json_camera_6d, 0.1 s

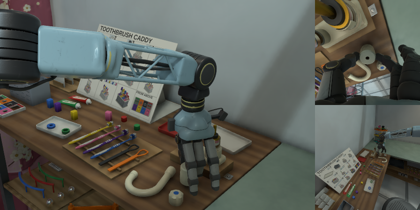R 88 165 1086, 0 90 43, 32 41 -85, 41, tips 0 -33 175, 30 94 176, 0 31 177, -30 95 176. Camera 683, 0 -90 -44
{"arm": {"position": [0.088, 0.165, 1.086], "rotation": [0.946, -0.135, 0.295, 0.324, 0.407, -0.854], "gripper": 0.041, "thumb": [0.000, -0.033, 0.175], "index": [0.030, 0.094, 0.176], "middle": [0.000, 0.031, 0.177], "ring": [-0.030, 0.095, 0.176]}}

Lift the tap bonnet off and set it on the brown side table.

{"arm": {"position": [0.088, 0.175, 1.091], "rotation": [0.949, -0.134, 0.287, 0.316, 0.407, -0.857], "gripper": 0.026, "thumb": [0.000, 0.000, 0.162], "index": [0.030, 0.094, 0.176], "middle": [0.000, -0.016, 0.154], "ring": [-0.030, 0.095, 0.176]}}
